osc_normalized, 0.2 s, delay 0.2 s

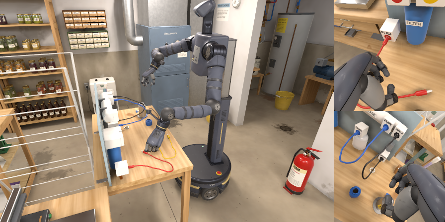R 469 5 271, -4 14 -99, 97 23 0, 8, tips 18 30 106, 18 64 108, 6 43 74, -10 41 66, -21 40 60. L 526 496 87, 16 -32 -93, -58 -80 18, 9, tips 18 -30 106, 18 -64 108, 6 -43 74, -10 -40 66, -21 -39 59. Base. Camera 595 1389 766, -16 -88 -45, -98 19 -1

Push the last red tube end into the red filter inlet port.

[0.000, 0.000, 0.000, 0.000, 0.000, 0.000, 0.83, 0.000, 0.000, 0.000, 0.000, 0.000, 0.000, 0.000, 0.000, 0.000, 0.000, 0.000, 0.000, 0.000, 0.000, 0.000, -0.016, -0.049, -0.049, 0.000, 0.002, -0.049, 0.82, 0.000, 0.000, 0.000, 0.000, 0.000, 0.000, 0.000, 0.000, 0.000, 0.000, 0.000, 0.000, 0.000, 0.000, 0.000, 0.000, 0.000, 0.000]
